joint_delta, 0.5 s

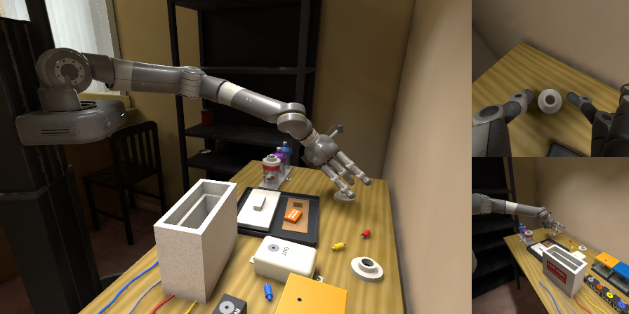R joints -36 97 -77 74 -38 -51 -133, 906 -16 93, 69 -3 -72, -2 -100 2, 63, tips 0 -44 176, 30 125 157, 0 42 178, -30 122 160. Torso joints 859. Base. Camera 477 -831 478, 7 93 -35, 100 -8 -1

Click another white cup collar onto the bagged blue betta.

R515512500476511510491501i500500500m500500500r500504496 B500500500
